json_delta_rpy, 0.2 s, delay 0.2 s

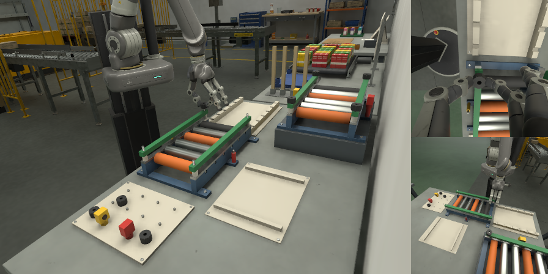R 280 249 137, 4 3 -100, 86 51 5, 21, tips 0 -24 175, 30 95 176, 0 21 176, -30 95 176. Base. Camera 1299 -231 538, -81 38 -45, 46 89 -8

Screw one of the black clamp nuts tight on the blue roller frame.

{"arm": {"position": {"x": -0.6, "y": -0.9, "z": -1.4}, "rotation": {"roll": 0.2, "pitch": 0.0, "yaw": -20.3}, "grip": 0.04}}
